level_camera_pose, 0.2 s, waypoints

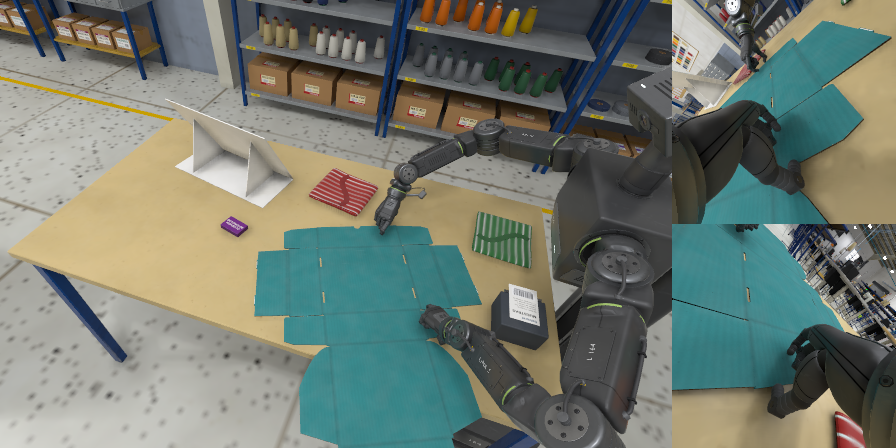R 232 901 854, -5 100 -7, -52 -8 -85, 28, tips 11 11 91, 13 68 91, 5 37 63, -8 34 56, -18 33 50. L 327 902 492, -3 99 10, 29 10 -95, 30, tips 15 -9 92, 13 -68 91, 5 -36 63, -8 -34 56, -18 -33 50. Base. Camera 906, 5 72 69, 100 -7 0
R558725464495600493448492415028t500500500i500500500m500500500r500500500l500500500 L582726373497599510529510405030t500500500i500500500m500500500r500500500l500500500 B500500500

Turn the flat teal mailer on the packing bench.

R564725456495600493437491423013t509503497 L568725364497599510528510405015t498492496l500500501 B501500499
